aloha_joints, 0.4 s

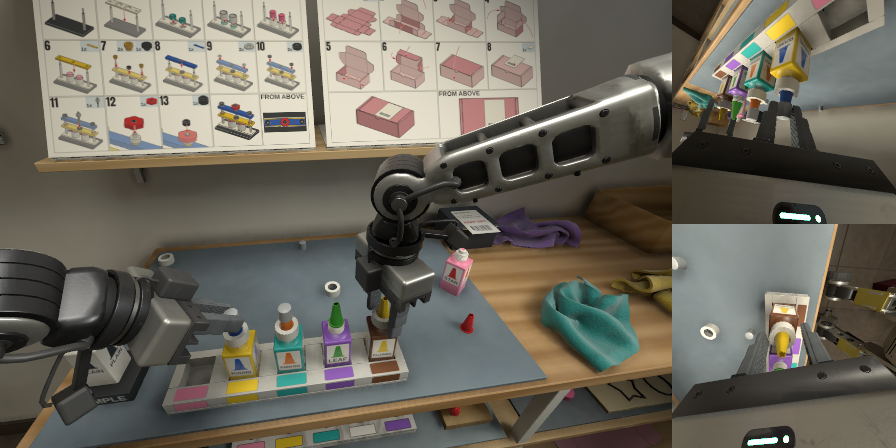R joints 123 30 -126 112 -68 64 141, 395 -119 120, 0 0 -100, -96 -30 -1, 46. L joints 90 64 -92 137 -114 49 -148, 392 101 151, 46 -53 -72, 76 65 1, 19. Torso joints 417. Base. Camera 127 -12 453, 84 -11 -52, -13 -99 0
[1.564, 1.117, -1.609, 2.398, -1.991, 0.859, -2.583, 0.17, 2.148, 0.519, -2.205, 1.953, -1.190, 1.117, 2.456, 0.42, 0.417, 0.000, 0.000, 0.000]

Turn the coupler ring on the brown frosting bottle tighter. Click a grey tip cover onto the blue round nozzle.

[1.592, 1.100, -1.597, 2.390, -1.930, 0.901, -2.587, 0.10, 2.076, 0.566, -2.109, 1.953, -1.247, 1.194, 1.604, 0.42, 0.416, 0.000, 0.000, 0.000]
